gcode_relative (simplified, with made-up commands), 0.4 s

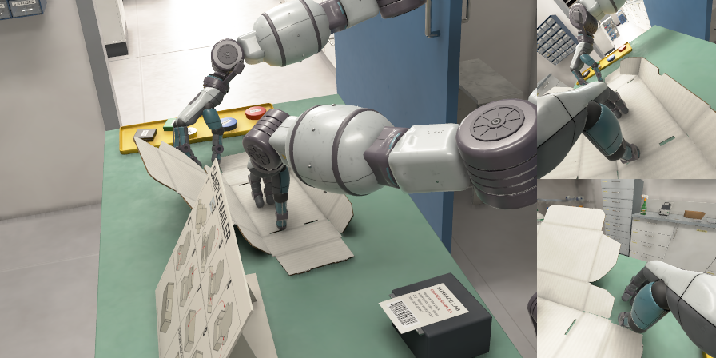R 791 -442 893, -6 45 -89, 99 12 -1, 25, tips 21 35 153, 30 80 155, 6 81 155. L 686 -188 883, 0 0 -100, -10 99 0, 74, tips 22 -11 154, 30 -106 154, 6 -105 155. Base. Camera 900 1039 1675, -15 -85 -50, -97 22 -9

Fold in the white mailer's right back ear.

T1 G91 G1 X-1.9 Y9.2 Z-0.6 A-0.1 B0.2 C0.1 S25.0
T2 G91 G1 X0.0 Y0.0 Z0.0 A0.0 B0.0 C0.0 S57.7
T2 M100 (thumb) 4.0 -11.2 -0.6
T2 M100 (index) 0.0 9.1 0.0
T2 M100 (middle) 0.5 10.9 -2.0
